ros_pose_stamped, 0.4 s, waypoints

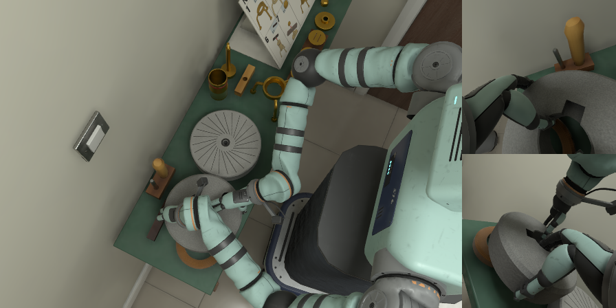R 395 85 859, 22 23 -95, 90 33 29, 71, tips 12 -12 102, 18 70 106, 4 72 105. L 502 125 863, -17 -20 -97, -91 -34 23, 67, tips 12 -13 105, 19 -93 101, 3 -93 103. Camera 309 298 2119, 9 -28 -95, -95 -31 0
right_pose: {position: {x: 0.3947, y: 0.0846, z: 0.8594}, orientation: {x: 0.558, y: 0.814, z: 0.160, w: 0.023}}
right_gripper: {position: 0.0707}
right_thumb: {thumb_x: 0.0120, thumb_y: -0.0122, thumb_z: 0.1023}
right_index: {index_x: 0.0179, index_y: 0.0704, index_z: 0.1062}
right_middle: {middle_x: 0.0038, middle_y: 0.0718, middle_z: 0.1048}
left_pose: {position: {x: 0.5021, y: 0.1253, z: 0.8628}, orientation: {x: 0.818, y: -0.559, z: -0.013, w: 0.131}}
left_gripper: {position: 0.0674}
left_thumb: {thumb_x: 0.0121, thumb_y: -0.0133, thumb_z: 0.1051}
left_index: {index_x: 0.0191, index_y: -0.0932, index_z: 0.1012}
left_middle: {middle_x: 0.0030, middle_y: -0.0933, middle_z: 0.1034}

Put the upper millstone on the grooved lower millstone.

right_pose: {position: {x: 0.4193, y: -0.0556, z: 0.8673}, orientation: {x: 0.355, y: 0.921, z: 0.161, w: -0.014}}
right_gripper: {position: 0.0558}
right_thumb: {thumb_x: 0.0145, thumb_y: 0.0338, thumb_z: 0.1033}
right_index: {index_x: 0.0175, index_y: 0.0558, index_z: 0.1050}
right_middle: {middle_x: 0.0035, middle_y: 0.0674, middle_z: 0.1043}
left_pose: {position: {x: 0.4868, y: 0.0162, z: 0.8682}, orientation: {x: 0.925, y: -0.358, z: 0.025, w: 0.126}}
left_gripper: {position: 0.0526}
left_thumb: {thumb_x: 0.0152, thumb_y: -0.0373, thumb_z: 0.0994}
left_index: {index_x: 0.0174, index_y: -0.0577, index_z: 0.1050}
left_middle: {middle_x: 0.0034, middle_y: -0.0698, middle_z: 0.1046}
